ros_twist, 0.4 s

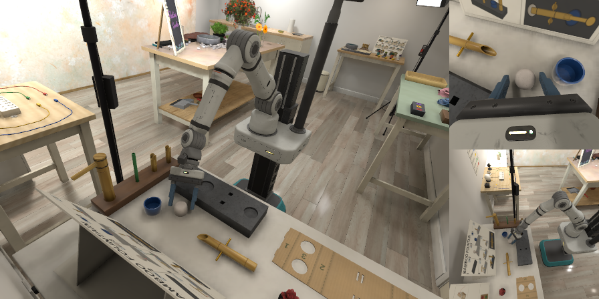R 714 44 33, 60 33 -73, 48 -88 0, 64. Base. Camera 1109 433 647, -70 -44 -56, -58 81 10

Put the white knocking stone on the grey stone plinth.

twist: {linear: {x: 0.010, y: 0.004, z: -0.015}, angular: {x: 0.00, y: 0.00, z: 0.00}}
gripper: {position: 0.064}
cmd_vel: {linear: {x: 0.000, y: 0.000}, angular: {z: 0.000}}
